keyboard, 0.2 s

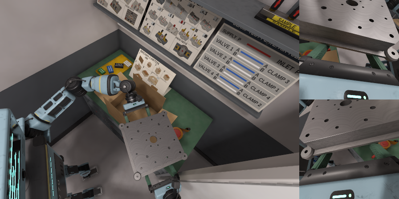R 122 738 46, -30 51 81, 94 1 34, 110. L 30 740 273, 36 51 -78, -91 1 -41, 110. Base. Camera 2038, 10 87 49, 99 -11 0

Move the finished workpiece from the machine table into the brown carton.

B 0 0 1.4
